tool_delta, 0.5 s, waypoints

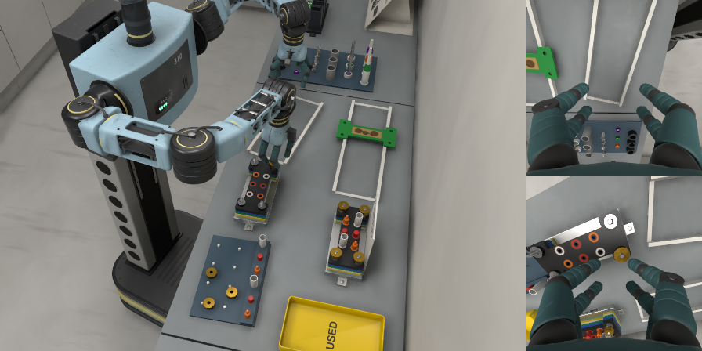R 43 990 937, 0 100 -1, 54 1 84, 35, tips 18 -26 131, 19 26 131, -19 25 131, -19 -25 131. L 90 944 1228, 0 100 0, -97 0 22, 67, tips 19 41 131, 19 -41 131, -19 -41 131, -19 41 131. Base. Camera 1115, 0 75 66, 100 -1 0

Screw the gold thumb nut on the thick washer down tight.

R497497515500500572501t500500500i500500500m500500500r500500500 L500500500500500500501t500500500i500499500r500501500 B500500500
